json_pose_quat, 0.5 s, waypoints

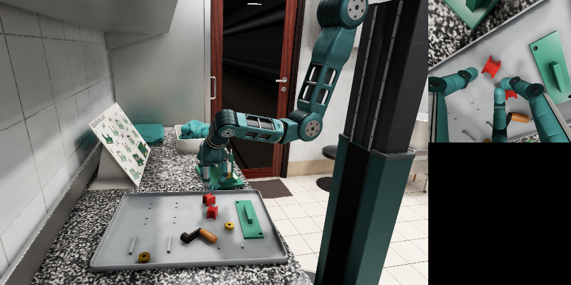R 450 -24 927, 0 0 -100, -41 91 0, 28, tips 0 -46 153, 9 5 153, -9 5 153. Base. Camera 590 752 1358, -17 -93 -33, -98 18 1
{"arm": {"position": [0.450, -0.024, 0.927], "rotation": [0.001, 0.212, -0.977, 0.001], "gripper": 0.028, "thumb": [0.000, -0.046, 0.153], "index": [0.009, 0.005, 0.153], "middle": [-0.009, 0.005, 0.153]}, "base": [0.000, 0.000, 0.000]}

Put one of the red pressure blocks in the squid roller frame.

{"arm": {"position": [0.450, -0.024, 0.896], "thumb": [0.000, -0.047, 0.153]}, "base": [0.001, 0.000, 0.000]}
